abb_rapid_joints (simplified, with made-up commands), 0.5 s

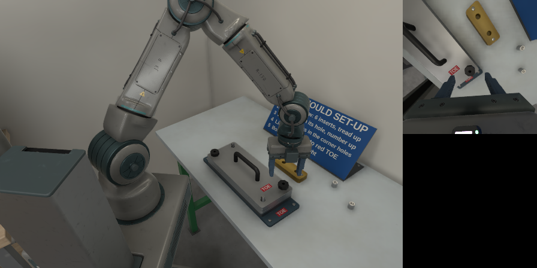R joints 34 38 -42 117 40 41 70, 235 -412 125, 1 0 -100, 14 -99 0, 70. Torso joints 582. Base. Camera -366 -315 711, 78 20 -59, 18 -98 -9
MoveAbsJ [33.6,37.7,-42.2,116.7,39.9,40.6,70.5], v10, fine, tool0;
g_MoveTo 70.2;
Set_torso [582.4];
Set_base [0.0,0.0,0.0];

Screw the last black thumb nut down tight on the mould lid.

MoveAbsJ [29.1,32.3,-48.1,115.0,33.4,47.2,75.6], v150, fine, tool0;
Set_base [-0.1,0.0,0.0];
